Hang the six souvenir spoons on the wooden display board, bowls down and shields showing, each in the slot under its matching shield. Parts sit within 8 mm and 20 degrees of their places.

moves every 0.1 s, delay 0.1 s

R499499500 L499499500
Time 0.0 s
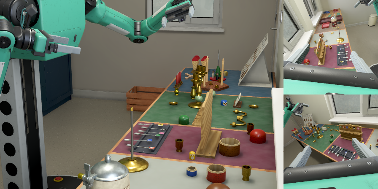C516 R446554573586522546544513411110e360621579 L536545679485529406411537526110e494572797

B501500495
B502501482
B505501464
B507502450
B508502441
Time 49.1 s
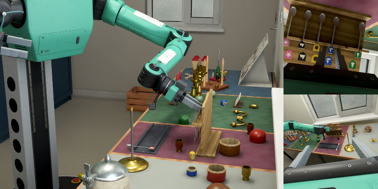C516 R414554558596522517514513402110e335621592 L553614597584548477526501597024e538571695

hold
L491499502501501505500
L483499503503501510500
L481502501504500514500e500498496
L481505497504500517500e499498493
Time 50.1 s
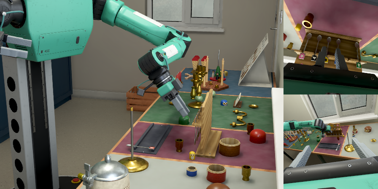C516 R414554559596522517514513402110e335620592 L538619592554582484527501596024e537571691

L481509486505501517500
L481508486505501518500e492502481
L481508486505500518500e491501480
L481507485505500518500
L481507485505501518500
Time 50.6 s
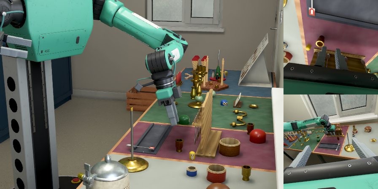C516 R414554558596522517514513402110e335620592 L528624584523597493527501596024e532573680

L481506486505501517500
L482506487505501517500
L482506489505501517500
L482505490505501518500
L483505490505501518500
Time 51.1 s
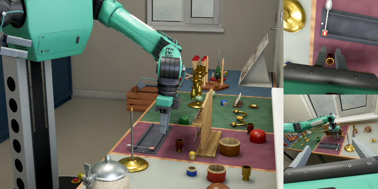C516 R414554558596522517514513402110e335620592 L517628576489599503528500596024e524576668

L484506491505501517500
L486508493504501513500
L489509496503500509500
L493505499501500505500
L498501501
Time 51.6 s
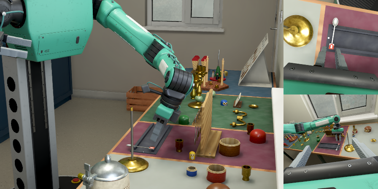C516 R414554558596522517514513402110e335620592 L510633571464593511529500596024e516577658

L500499501
hold
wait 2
L500510503500499500500
L500520505500498500500
L499520505
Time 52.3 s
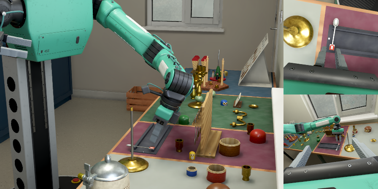C516 R414554558596522517514513402110e335620592 L510635571464593510529501596024e515578658

L498514503
L498507502
hold
hold
L500500501500500500493
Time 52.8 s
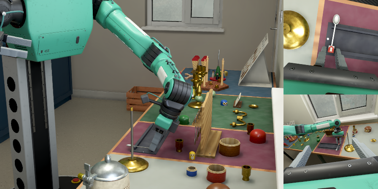C516 R414554558596522517514513402110e335620592 L509641572464593510528500596024e513580658

hold
L500500501500500500493
hold
hold
hold
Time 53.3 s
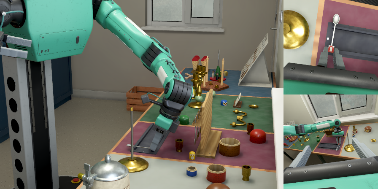C516 R414554558596522517514513402110e335620592 L509641572464593510528500596015e513580658

L503490502499500497494
L506479503498500493504e513492507
L511473506497501488500
L516472509497501484500
L519474511496501483500
